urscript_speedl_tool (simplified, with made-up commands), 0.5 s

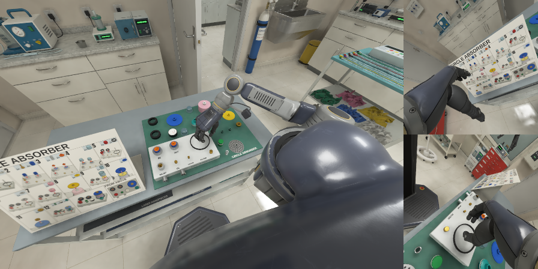R 22 481 338, -4 100 0, -83 -3 -56, 29, tips 15 25 124, 23 69 125, 6 69 125, -10 40 67, -21 39 60. L -464 320 -11, 0 100 0, 50 0 -86, 96, tips 15 12 123, 21 -106 124, 4 -106 125, -13 -107 122, -28 -104 102. Base. Head -30 54. Camera 630, 0 81 59, 100 0 0

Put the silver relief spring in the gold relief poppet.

right: speedl(in_tool([0.093, -0.110, 0.081, 0.03, 0.02, -0.89]), a=5)
right: rq_move(183)
right: set_thumb([0.000, -0.003, 0.001])
right: set_index([0.001, -0.001, 0.000])
right: set_middle([0.001, -0.001, -0.001])
right: set_ring([0.000, 0.000, -0.001])
right: set_little([-0.001, 0.001, 0.001])
left: speedl(in_tool([0.000, 0.000, 0.000, 0.00, 0.00, 0.00]), a=5)
left: rq_move(0)
left: set_thumb([0.000, 0.000, 0.000])
left: set_index([0.000, 0.000, 0.000])
left: set_middle([0.000, 0.000, 0.000])
left: set_ring([0.000, 0.000, 0.000])
left: set_little([0.000, 0.000, 0.000])
set_base([0.000, 0.000, 0.000])
set_head([0.00, 0.00])
